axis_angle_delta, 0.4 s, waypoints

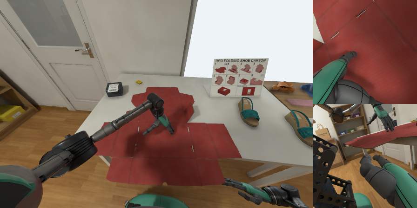R 190 -332 704, -56 65 -51, 62 74 26, 42, tips 56 91 68, 27 143 96, 4 153 102, -18 144 97, -39 125 83. L 455 61 820, -7 47 -88, -15 87 48, 96, tips 64 31 103, 27 -143 97, 4 -157 97, -18 -144 98, -39 -123 85. Base. Head 7 39. Camera 115 10 1356, 72 10 -69, 12 -99 -1

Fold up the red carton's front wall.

right position: -0.4 10.3 -1.5; rotation: 0.98 -0.22 0.01 8.7; gripper: 4.1; thumb: -0.1 0.0 -0.1; index: 0.0 0.0 -0.1; middle: 0.0 0.0 0.0; ring: 0.0 0.1 -0.1; little: 0.0 0.0 0.0
left position: -0.1 0.5 -0.8; rotation: 0.94 0.32 0.10 3.9; thumb: 0.0 0.0 0.0; index: 0.0 0.0 0.0; middle: -0.4 1.0 1.1; ring: 0.0 -0.1 -0.1; little: 0.0 -0.1 0.0
base: 0.0 0.0 0.0
